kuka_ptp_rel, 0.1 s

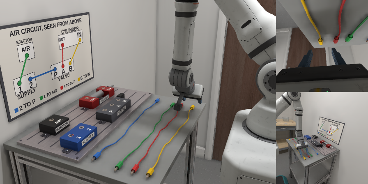R joints 15 36 142 -102 48 -3, 360 -247 46, -2 -75 -67, 100 -1 -1, 57. Torso joints 544. Base. Camera 110 783 495, 41 -84 -37, -90 -43 -1

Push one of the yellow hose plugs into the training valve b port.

PTP_REL {A1 -0.04, A2 0.80, A3 0.03, A4 -1.05, A5 0.20, A6 1.07}
GRIP(31.5)
